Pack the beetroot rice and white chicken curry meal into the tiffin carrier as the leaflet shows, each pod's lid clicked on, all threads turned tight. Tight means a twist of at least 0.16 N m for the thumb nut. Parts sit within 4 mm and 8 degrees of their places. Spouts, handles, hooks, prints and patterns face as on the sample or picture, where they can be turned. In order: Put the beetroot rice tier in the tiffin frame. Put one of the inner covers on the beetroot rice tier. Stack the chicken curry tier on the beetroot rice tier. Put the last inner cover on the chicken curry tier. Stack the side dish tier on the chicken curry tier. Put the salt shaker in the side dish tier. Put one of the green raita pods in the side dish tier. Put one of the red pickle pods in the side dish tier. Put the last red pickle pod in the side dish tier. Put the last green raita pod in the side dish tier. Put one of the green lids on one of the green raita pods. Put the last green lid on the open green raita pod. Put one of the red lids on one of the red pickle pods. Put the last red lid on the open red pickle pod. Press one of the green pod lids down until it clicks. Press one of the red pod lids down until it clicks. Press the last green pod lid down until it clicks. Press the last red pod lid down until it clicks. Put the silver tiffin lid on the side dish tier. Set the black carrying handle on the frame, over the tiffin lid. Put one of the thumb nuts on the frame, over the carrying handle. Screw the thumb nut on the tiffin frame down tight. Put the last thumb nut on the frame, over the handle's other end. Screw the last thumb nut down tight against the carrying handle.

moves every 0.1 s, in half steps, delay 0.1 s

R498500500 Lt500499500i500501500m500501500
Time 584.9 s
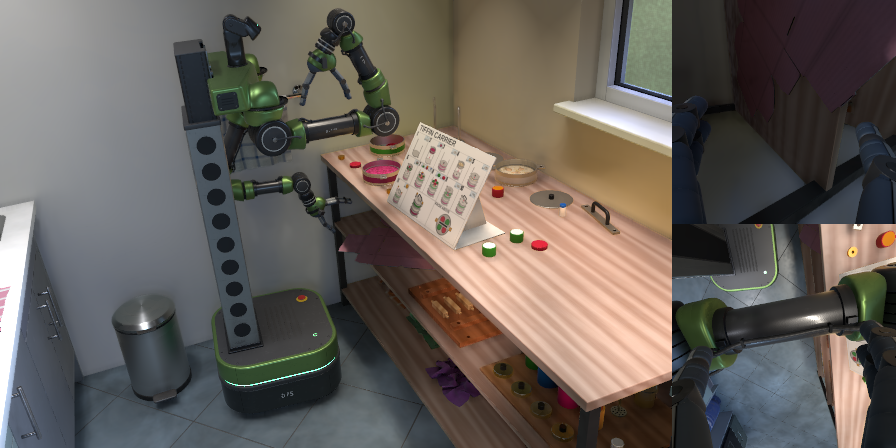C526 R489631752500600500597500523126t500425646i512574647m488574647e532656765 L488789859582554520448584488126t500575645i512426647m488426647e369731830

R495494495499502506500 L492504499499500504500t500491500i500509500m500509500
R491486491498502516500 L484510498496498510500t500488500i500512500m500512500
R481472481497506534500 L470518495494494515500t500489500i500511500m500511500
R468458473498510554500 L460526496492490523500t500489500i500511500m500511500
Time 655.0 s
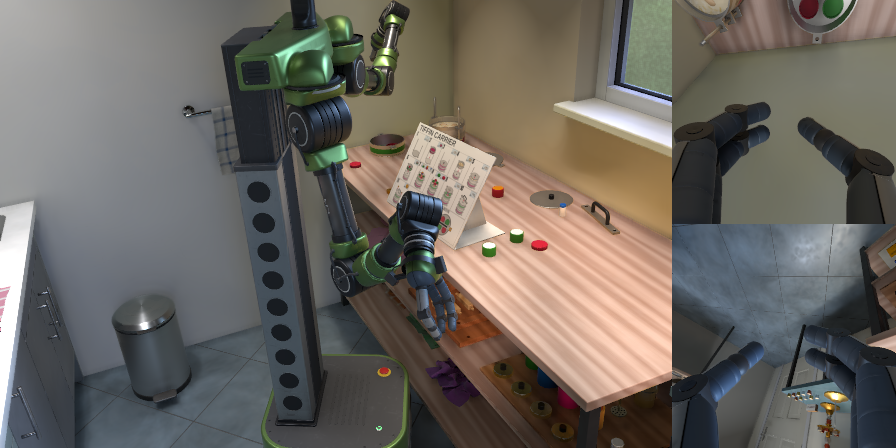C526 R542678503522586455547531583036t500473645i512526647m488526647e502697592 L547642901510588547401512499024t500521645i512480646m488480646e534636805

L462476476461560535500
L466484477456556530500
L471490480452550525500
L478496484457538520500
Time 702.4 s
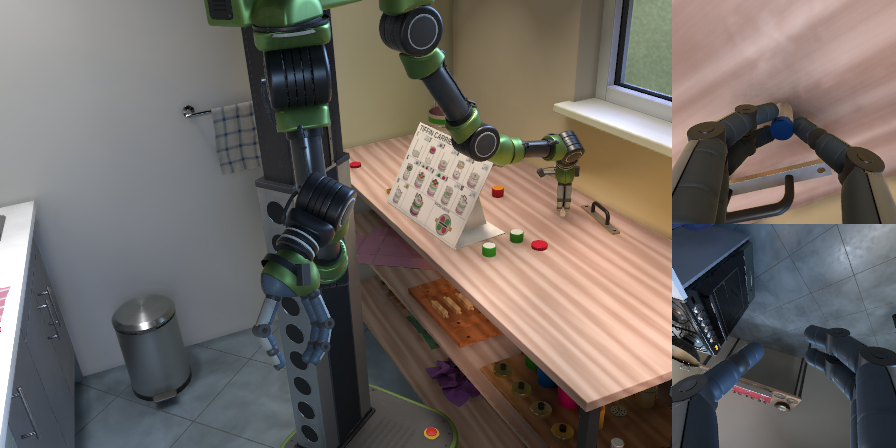C526 R480637439498586450580531551036t500473645i512526647m488526647e486656536 L672727718501600499528501596011t500515645i512487647m488486647e590646669

L496444501m500510496
L487422500
L471404503i500509496
L454394508
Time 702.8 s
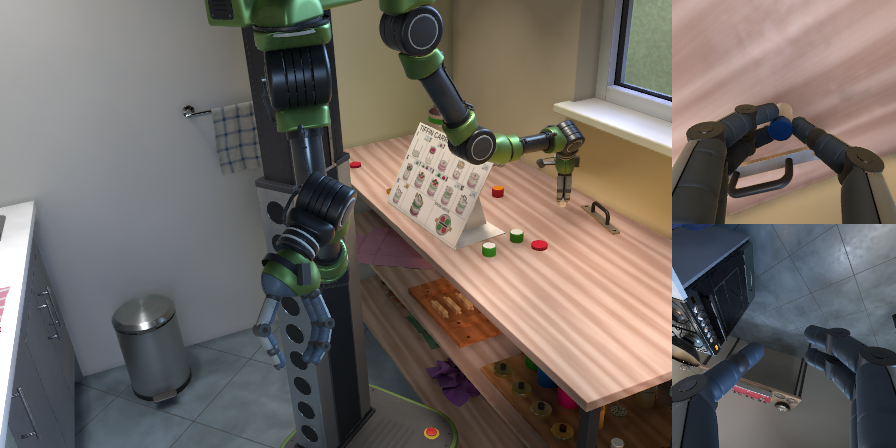C526 R480637439498586450580531551036t500473645i512526647m488526647e486656536 L671717718501600499529500596010t500514645i512487646m488486646e588648668

L431396511
L411404515
L393424520
L386446520
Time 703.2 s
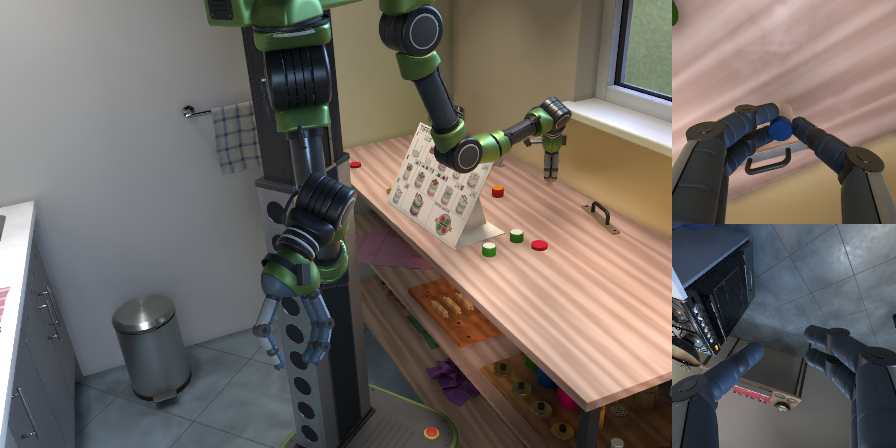C526 R480637439498586450580531551036t500473645i512526647m488526647e486656536 L658699720501600499529500596010t500514645i512487646m488486646e578653665

L399474517
L422494513
L454502508
hold
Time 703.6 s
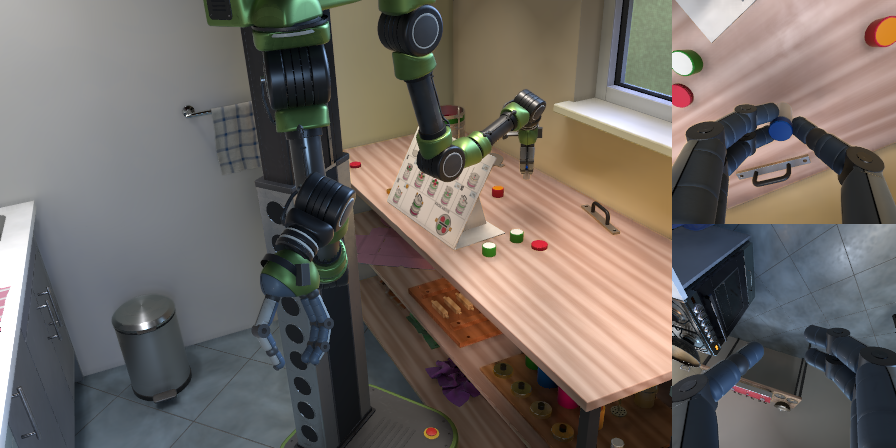C526 R479637439499586450580531551036t500473645i512526647m488526647e486656536 L642694723501600499529501596010t500514645i512487646m488486646e566656662

hold
hold
hold
L498500501
hold
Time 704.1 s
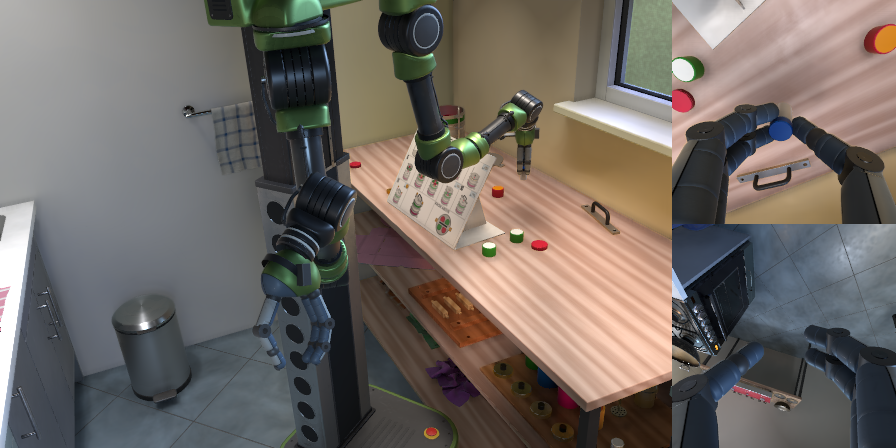C526 R480637439498586450580531551036t500473645i512526647m488526647e486656536 L640695723501600499529501596010t500514645i512487646m488486646e564657661

hold
L500502503
hold
L498500501
hold
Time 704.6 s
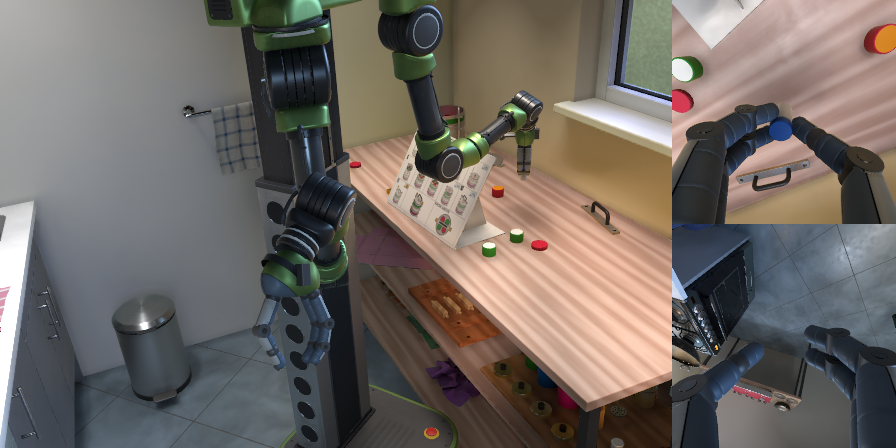C526 R480637439498586450580531551036t500473645i512526647m488526647e486656536 L641695724501600499529501596010t500514645i512487646m488486646e565657661

hold
B499500500
B495503500
B489507500
B483511500
B477514500
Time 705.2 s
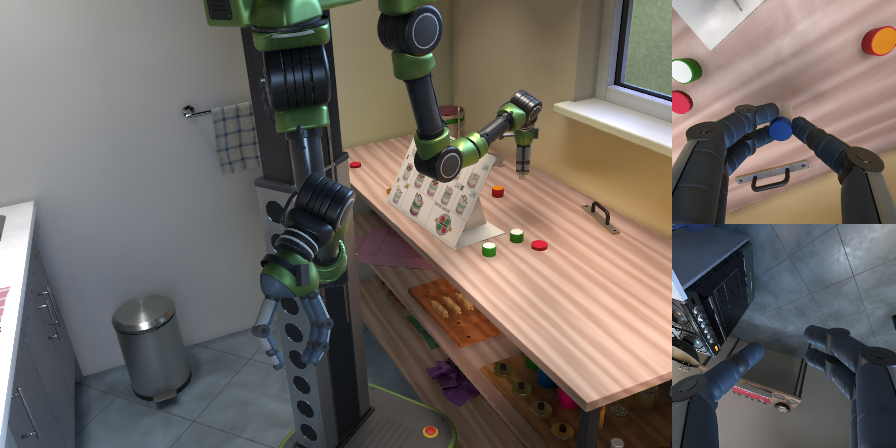C526 R479637440498587450580531551036t500473645i512526647m488526647e485656538 L640695725501600500529500596010t500514645i512487646m488486646e563657663

B472518500
B467521500
B462524500
B457527500
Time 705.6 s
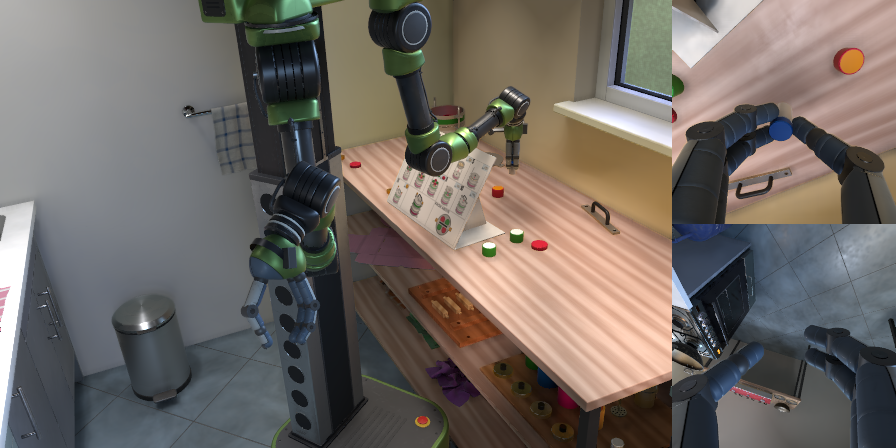C526 R473637454499587450580531551036t500473645i512526647m488526647e480656551 L634695739501600499529501596010t500514645i512487646m488486646e558657676

B454530500
B450532500
B447534500
B444535499
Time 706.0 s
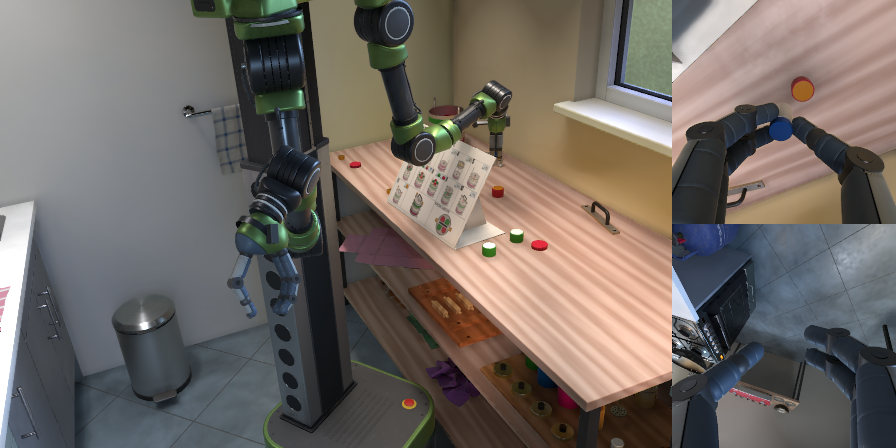C526 R465637476499587450580531551036t500473645i512526647m488526647e471656573 L626695760501600499529501596010t500514645i512487646m488486646e549657698

B442537499
B440538500
B439538500
B439538500
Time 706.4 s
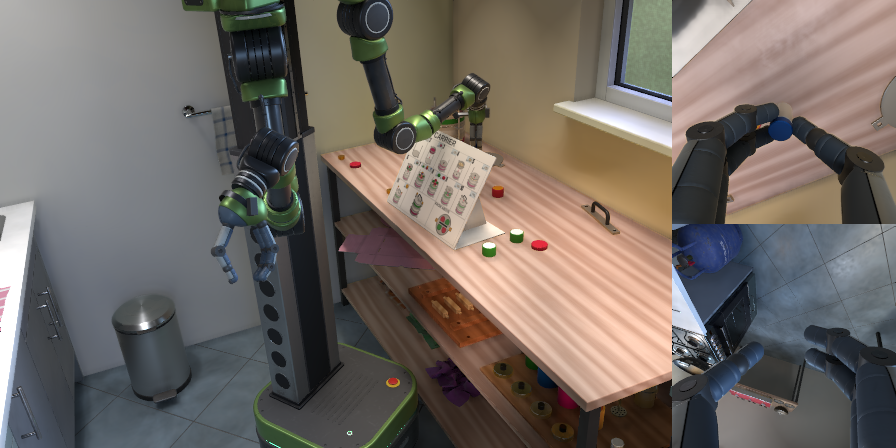C526 R453637504498587450580531551036t500473645i512526647m488526647e460656600 L615695788501600499529501596010t500514645i512487646m488486646e538657726

B439539500
B439539500
B440538500
B442536500
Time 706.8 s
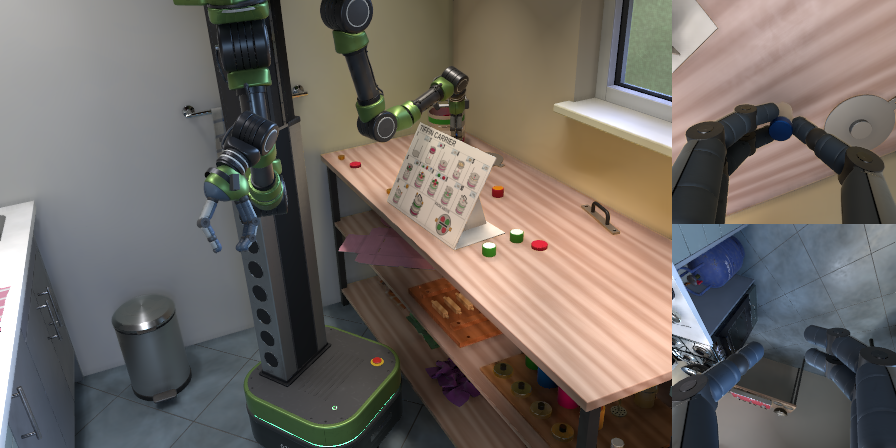C526 R441637533498586450580531551036t500473645i512526647m488526647e448656630 L603695817501600499529501596010t500514645i512487646m488486646e527657755

B445535500
L499498498 B448534500
B451532500
B454529499
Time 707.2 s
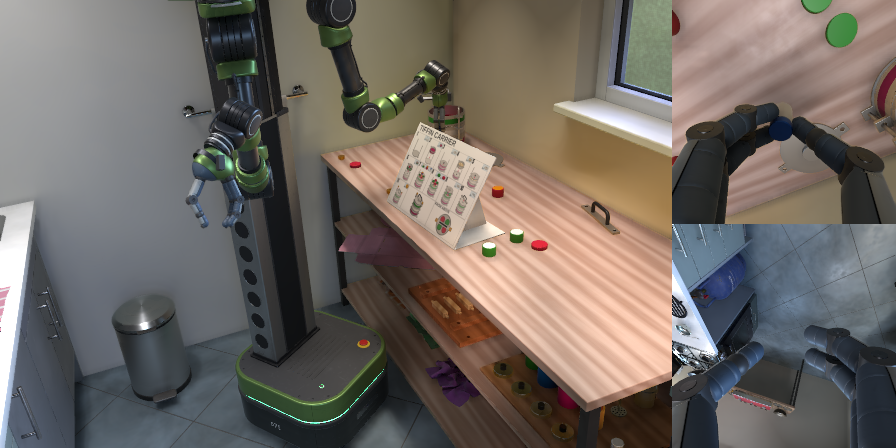C526 R431636560499586450580531551036t500473645i512526647m488526647e438656656 L592695844501600499529501596010t500514645i512487646m488486646e516657782

B458526499
B463523500
B468520500
Lt500489496i500509497m500511496 B473517500
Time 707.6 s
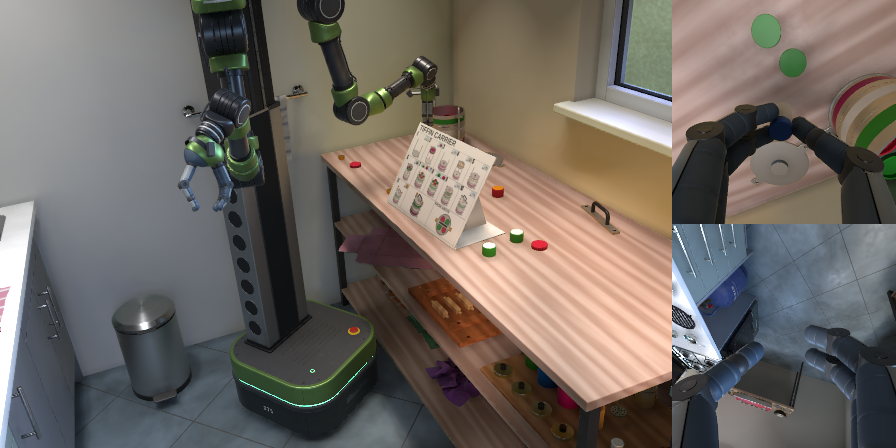C526 R422636581498586450580531551036t500473645i512526647m488526647e429656677 L584695864501600499529501596010t500514645i512487646m488486646e508657802

B479513500
B485510500
B490506500
hold
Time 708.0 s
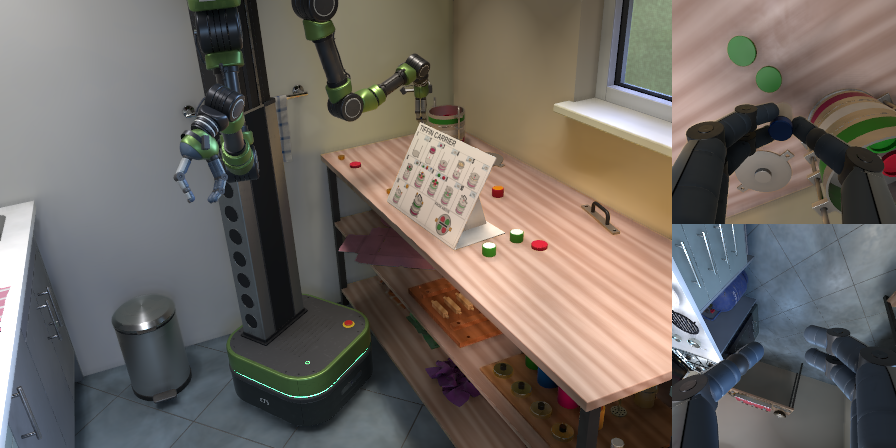C526 R418636591498586450580531551036t500473645i512526647m488526647e425656687 L580695875501600499529501596010t500514645i512487646m488486646e504657812

hold
hold
hold
hold
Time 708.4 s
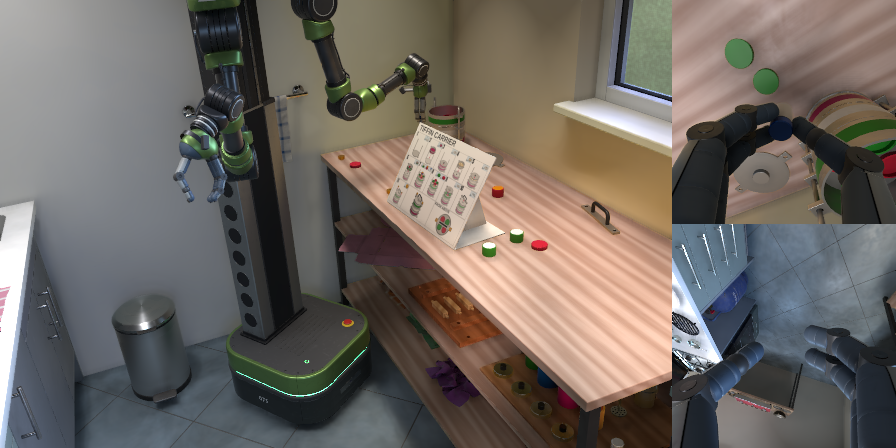C526 R417637592498586450580531551036t500473645i512526647m488526647e424656688 L579695875501600499529501596010t500514645i512487646m488486646e503657814

hold
L504472507
L513446515
L537430534
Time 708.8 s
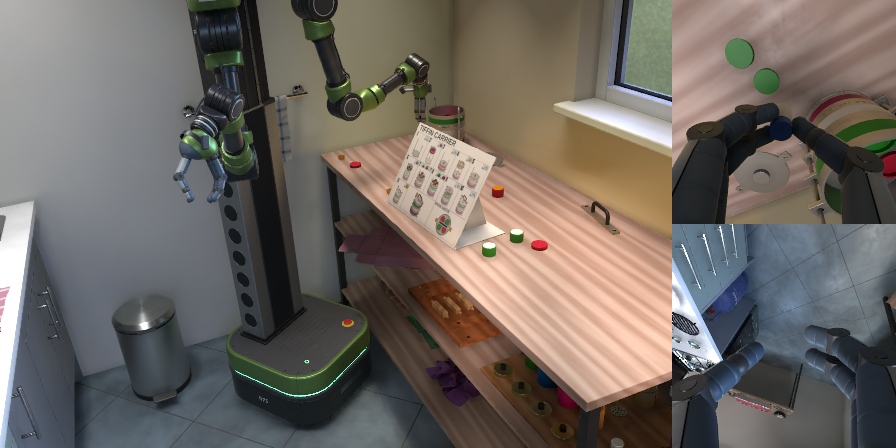C526 R417637592498586450580531551036t500473645i512526647m488526647e424656688 L580694876501600499529501596010t500514645i512487646m488486646e503657814

L558436556
L579462574
L590492587501500502500
L591524588
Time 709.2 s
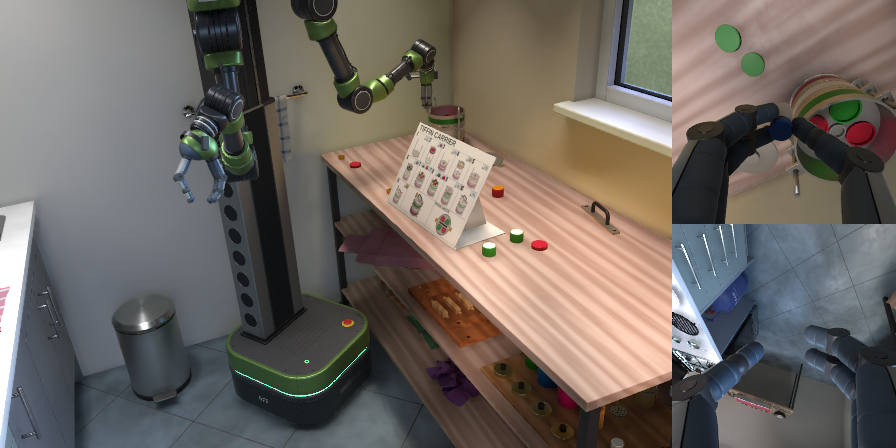C526 R417637592498587450580531551036t500473645i512526647m488526647e424656688 L589683884501600499529501596010t500514645i512487646m488486646e515652822

L585544585
L567554566
L547554546
L524538525
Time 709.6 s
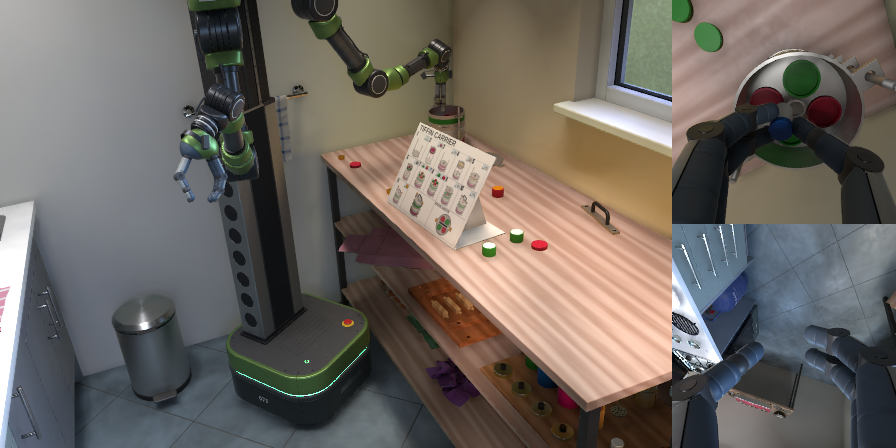C526 R418636592498586450580531551036t500473645i512526647m488526647e424656688 L605690899499600499529501596010t500514645i512487646m488486646e530642833

L509518511
hold
hold
hold
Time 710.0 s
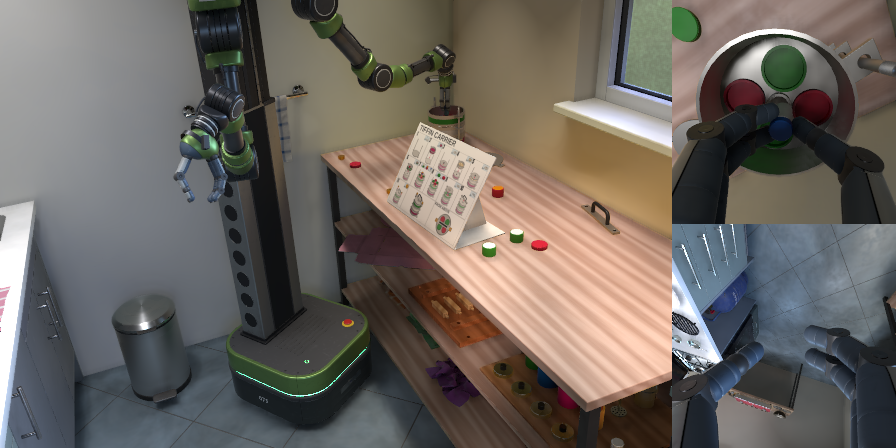C526 R418636592498586450580531551036t500473645i512526647m488526647e424656688 L608695902500600500529501596010t500514645i512487646m488486646e533639836

hold
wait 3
L496496498
hold
hold
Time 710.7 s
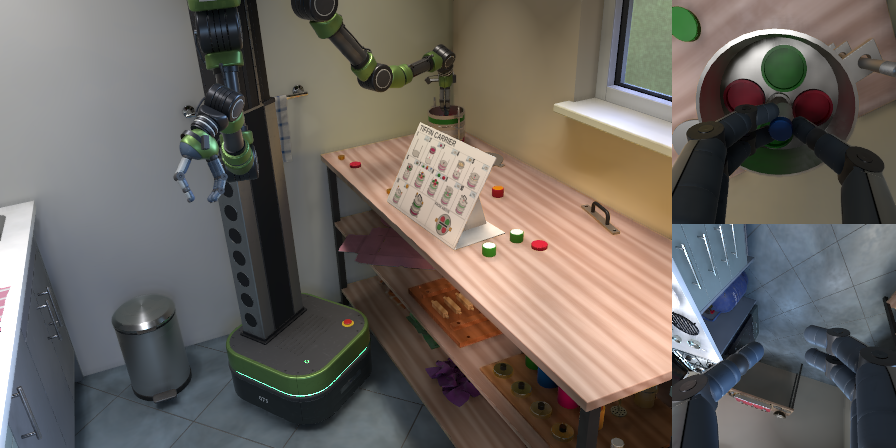C526 R418637592498586450580531551036t500473645i512526647m488526647e424656688 L608695902500600500529500596010t500514645i512487646m488486646e533640836

hold
L499506498498498501500
L500514497494498502500
L500520497493500504500
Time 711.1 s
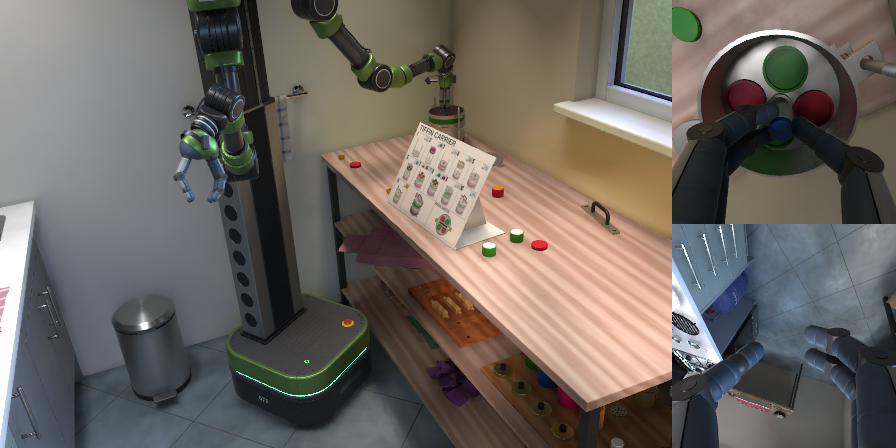C526 R418637592498586450580531551036t500473645i512526647m488526647e424656688 L608695902499600499528501596010t500514645i512487646m488486646e533640836

L497524497
L497522497
L499516498
L499508498
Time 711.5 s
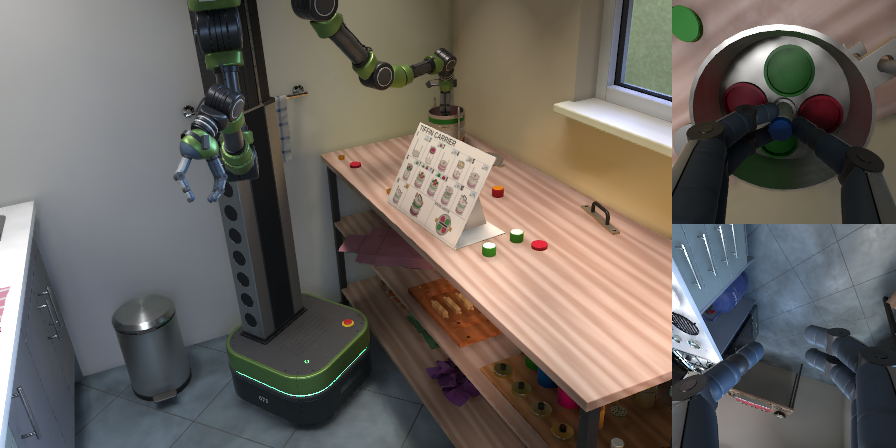C526 R418636592498586450580531551036t500473645i512526647m488526647e424656688 L608699901498600496529504596010t500514645i512487646m488486646e534638837

L497502500
hold
hold
L497498500500498500500t500492497i500507498m500509497
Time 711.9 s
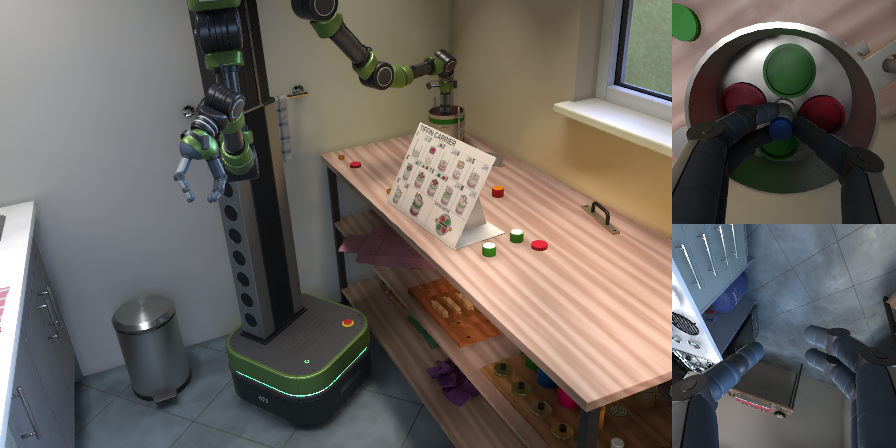C526 R418637592498586450580531551036t500473645i512526647m488526647e424656688 L608701901498600496529504596010t500514645i512487646m488486646e534638837

Lt500497499i500502499m500503499
Lt500501500i500499500m500499500
L497496500t500502500i500498500m500498500
L497486500t500503500i500497500m500497500
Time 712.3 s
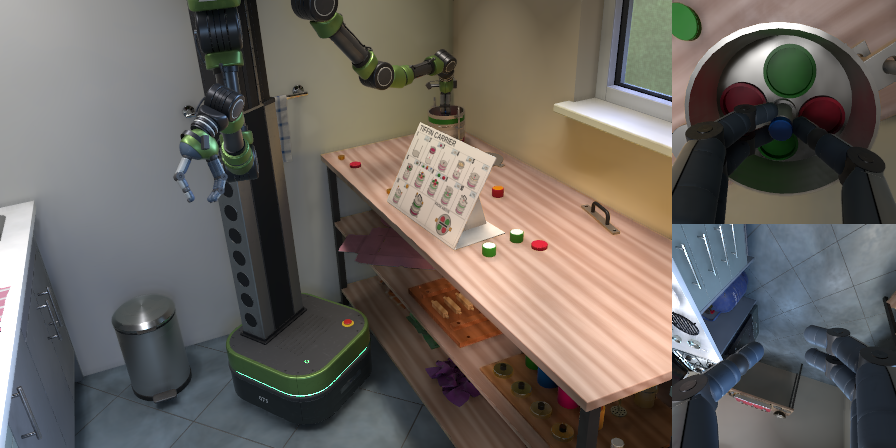C526 R418637592498586450580531551036t500473645i512526647m488526647e424656688 L608701901498600496528504596013t500516645i512486647m488485647e534638837

L497472497t500504500i500496500m500496500
L494454490t500507500i500492500m500492500
L488442474500498500500m500494500
L478444443500496500500
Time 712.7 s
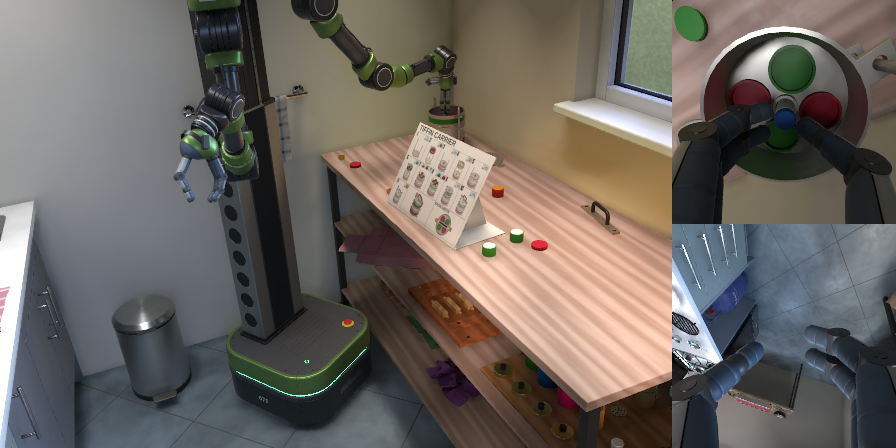C526 R418636592498586450580531551036t500473645i512526647m488526647e424656688 L608695900498600496528504596024t500521645i512480647m488480647e534639836

L467456412500494500500
L458474389500492500500
L453490377500492500500
L452502373500490500500
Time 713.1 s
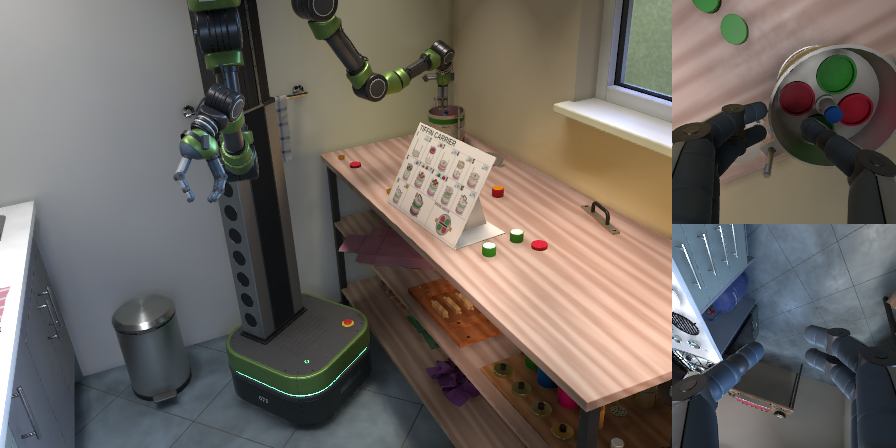C526 R418637592498586450580531551036t500473645i512526647m488526647e424656688 L602688885499600497524503597030t500524645i512477647m488477647e527646828

R497500500 L451512371500490500500
L450520374500490500500
L452528376500490500500
L454536379498492501500
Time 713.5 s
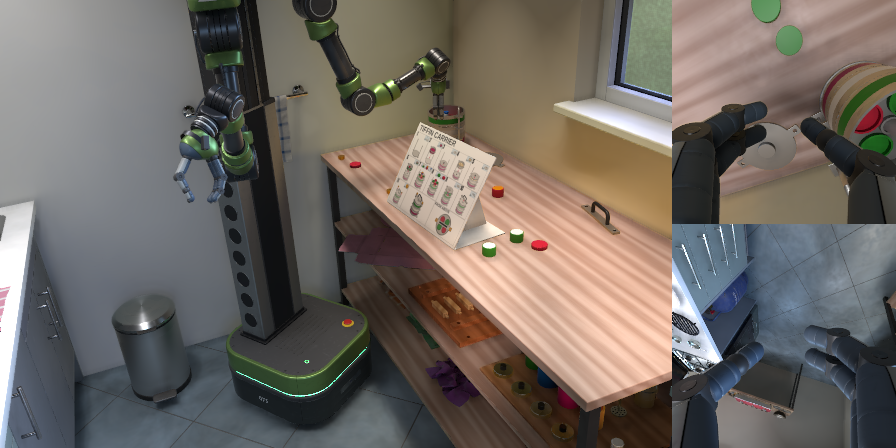C526 R418637592498586450580531551036t500473645i512526647m488526647e424656688 L594691862499600498518502598030t500524645i512477647m488477647e515653815

L457544384498492501500
L465546409500492500500
L475544437500494500500
L486530468
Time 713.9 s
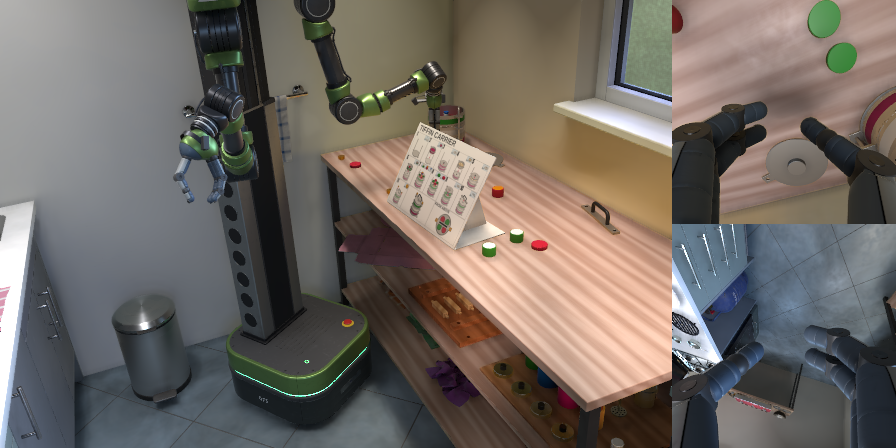C526 R417637592498586450580531551036t500473645i512526647m488526647e424656688 L587698842500600498513502599030t500524645i512477647m488477647e504657807

hold
hold
hold
hold
hold
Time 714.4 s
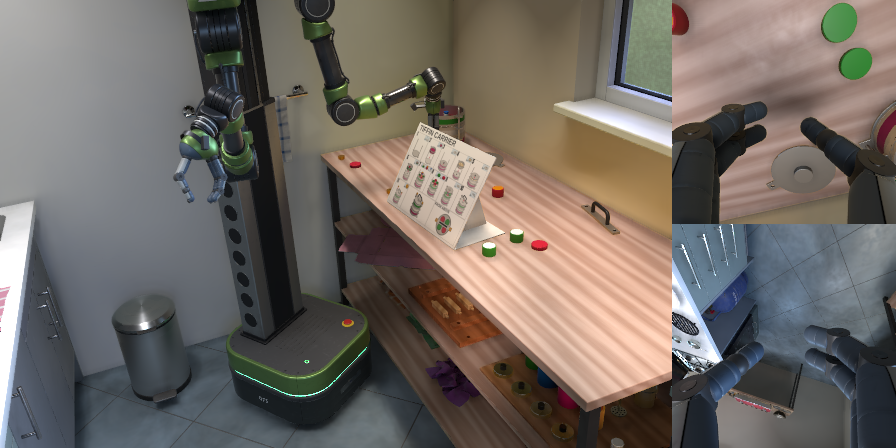C526 R418637592498586450580531551036t500473645i512526647m488526647e424656688 L586701840499600498512502599030t500524645i512477647m488477647e501658806

B503498500
B509494500
B516490500
B522486500
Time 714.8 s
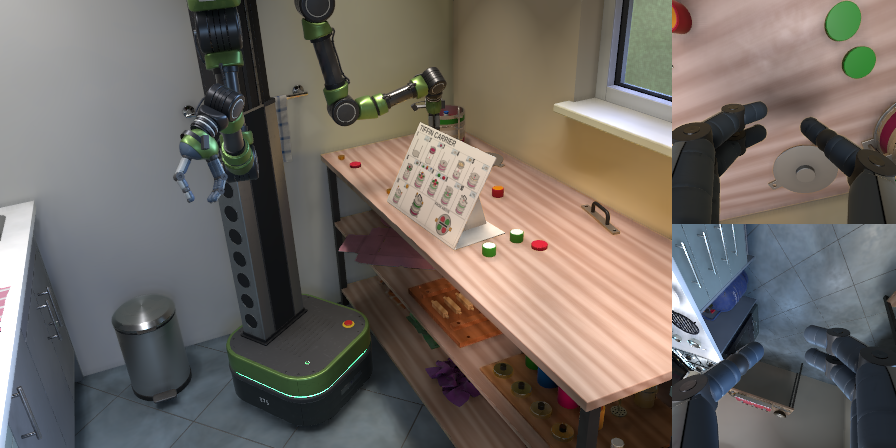C526 R418636590498586449580531551036t500473645i512526647m488526647e425656686 L587701838499600497512503599030t500524645i512477647m488477647e502658804

B528482499
B533478499
B538475499
B543472500
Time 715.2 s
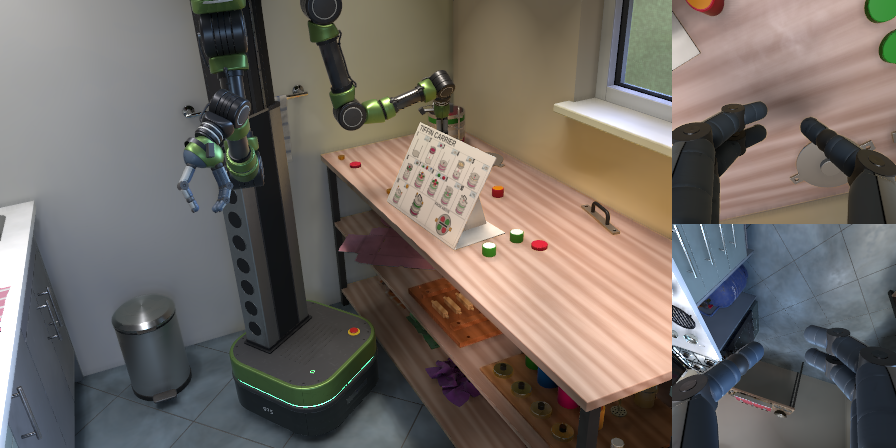C526 R423636578498586450581531551036t500473645i512526647m488526647e430656674 L592701825499600497512503599030t500524645i512477647m488477647e507658791

B547469500
B551467499
B554465499
B556463499
